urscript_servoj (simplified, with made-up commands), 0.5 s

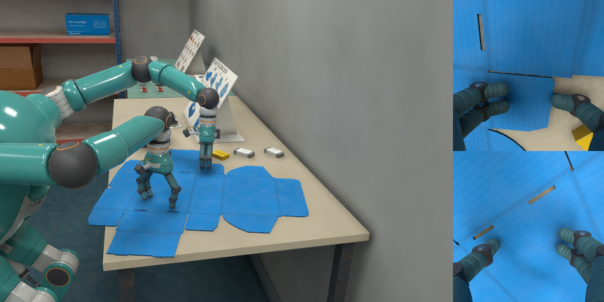R joints 126 56 -76 100 -79 92 102, 516 -81 19, -1 0 -100, -87 49 1, 73, tips 0 -46 145, 12 45 146, -12 44 146. L joints 140 60 -109 76 -60 74 127, 628 185 4, 0 -11 -99, 0 99 -11, 47, tips 0 34 130, 12 -29 131, -12 -29 131. Torso joints 279. Base. Camera 725 -1102 591, -2 93 -38, 100 4 3
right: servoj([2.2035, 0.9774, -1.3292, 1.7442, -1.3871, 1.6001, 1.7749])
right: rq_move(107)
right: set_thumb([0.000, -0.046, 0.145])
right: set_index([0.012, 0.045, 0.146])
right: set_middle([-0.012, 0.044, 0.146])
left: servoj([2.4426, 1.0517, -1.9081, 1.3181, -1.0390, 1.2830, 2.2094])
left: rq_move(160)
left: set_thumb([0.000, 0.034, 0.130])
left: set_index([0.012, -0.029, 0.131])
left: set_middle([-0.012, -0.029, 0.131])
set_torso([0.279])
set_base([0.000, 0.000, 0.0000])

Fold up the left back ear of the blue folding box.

right: servoj([2.1874, 0.9701, -1.3462, 1.7524, -1.4149, 1.5839, 1.7835])
right: rq_move(105)
right: set_thumb([0.000, -0.045, 0.145])
right: set_index([0.012, 0.040, 0.147])
right: set_middle([-0.012, 0.051, 0.148])
left: servoj([2.5024, 1.0194, -1.8597, 1.2623, -0.9903, 1.3669, 2.2160])
left: rq_move(190)
left: set_thumb([0.000, 0.026, 0.129])
left: set_index([0.012, -0.030, 0.131])
left: set_middle([-0.012, -0.030, 0.131])
